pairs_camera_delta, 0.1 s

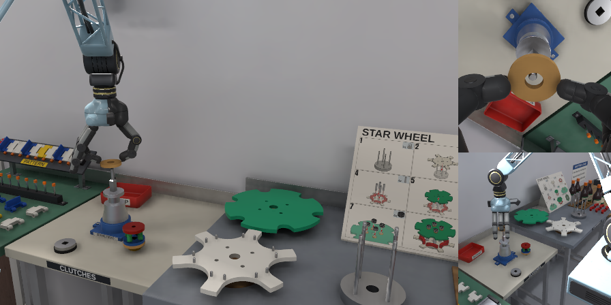R -330 21 1207, 0 96 29, -95 9 -30, 47, tips 0 -37 160, 30 96 176, 0 33 161, -30 96 176. Base. Camera 595, 1 -96 -29

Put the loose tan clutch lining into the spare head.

position x=+1 y=+26 z=+8 rotation rx=+0.2 ry=+0.2 rz=-0.3 grip=-15 thumb thumb_x=+0 thumb_y=+6 thumb_z=-2 index index_x=+0 index_y=+0 index_z=+0 middle middle_x=+0 middle_y=-10 middle_z=-3 ring ring_x=+0 ring_y=+0 ring_z=+0 | base forward=+0 left=+0 turn_left=+0.0
